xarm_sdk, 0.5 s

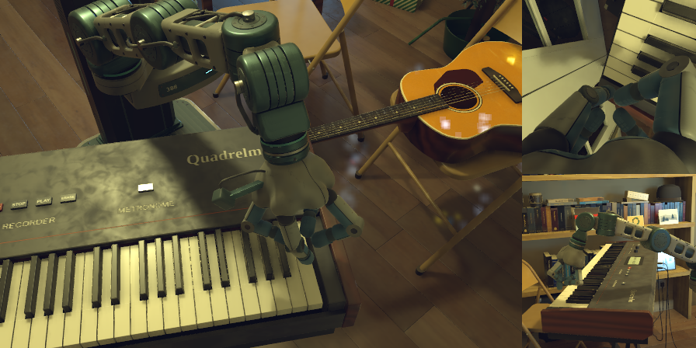R 781 -139 845, 41 -7 -91, -51 81 -29, 1, tips 0 0 158, 21 0 125, 0 21 125, -21 0 125. Camera 1031 -417 1458, -51 40 -77, 62 79 0
arm.set_servo_cartesian([780.6, -139.0, 845.0, -162.3, 17.0, -142.4])
arm.set_gripper_position(7)
arm.move_thumb(0.0, 0.4, 157.6)
arm.move_index(20.8, 0.0, 124.7)
arm.move_middle(0.0, 20.7, 124.8)
arm.move_ring(-20.8, 0.0, 124.8)

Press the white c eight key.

arm.set_servo_cartesian([806.7, -133.4, 827.2, -160.3, 17.5, -140.3])
arm.move_thumb(0.0, -0.1, 157.6)
arm.move_index(20.9, 0.0, 124.7)
arm.move_middle(0.0, 21.1, 124.8)
arm.move_ring(-20.9, 0.0, 124.7)
